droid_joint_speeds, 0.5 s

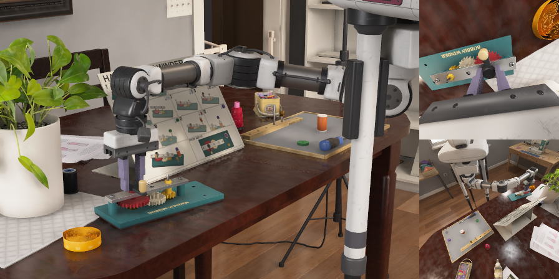R joints -54 98 -91 68 -83 92 -75, 264 636 76, 1 2 -100, -28 96 1, 26. Torso joints 661. Base. Camera -1139 999 583, 90 -35 -27, -37 -93 -1

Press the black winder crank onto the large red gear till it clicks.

[0.01, 0.03, 0.01, 0.02, 0.00, 0.02, 0.02, 0.66, -0.001, 0.000, 0.000, 0.000]
